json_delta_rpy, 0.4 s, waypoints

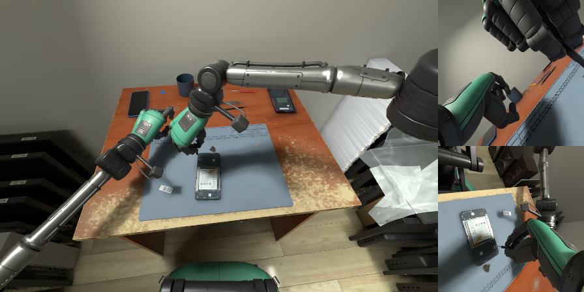R 454 69 844, 27 -7 -96, -55 80 -22, 0, tips 14 35 124, 21 50 123, 4 52 123, -9 33 67, -19 34 62. L 574 161 824, 74 -24 -63, -53 37 -76, 11, tips 17 -29 106, 18 -65 108, 7 -44 74, -10 -40 66, -21 -39 60. Base. Head 0 44. Camera 148 0 1257, 60 0 -80, 0 -100 0

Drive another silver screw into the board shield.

{"right": {"position": {"x": 1.2, "y": 1.7, "z": -0.5}, "rotation": {"roll": 0.2, "pitch": 0.1, "yaw": -14.9}, "thumb": {"thumb_x": -1.5, "thumb_y": 3.1, "thumb_z": -0.8}, "index": {"index_x": 0.0, "index_y": -0.7, "index_z": -0.1}, "middle": {"middle_x": 0.3, "middle_y": -1.8, "middle_z": -0.4}, "ring": {"ring_x": 0.0, "ring_y": -0.9, "ring_z": 0.6}, "little": {"little_x": 0.5, "little_y": -0.4, "little_z": 0.3}}, "left": {"position": {"x": -0.1, "y": -0.1, "z": 0.1}, "grip": 0.12, "thumb": {"thumb_x": -0.1, "thumb_y": 0.6, "thumb_z": 0.2}, "index": {"index_x": 0.2, "index_y": 0.0, "index_z": 0.0}, "middle": {"middle_x": 0.0, "middle_y": 0.0, "middle_z": 0.1}, "ring": {"ring_x": 0.0, "ring_y": 0.1, "ring_z": -0.1}, "little": {"little_x": 0.2, "little_y": 0.0, "little_z": 0.1}}, "base": {"forward": 0.0, "left": 0.1, "turn_left": 0.0}, "head": {"pan": 0.1, "tilt": 0.0}}
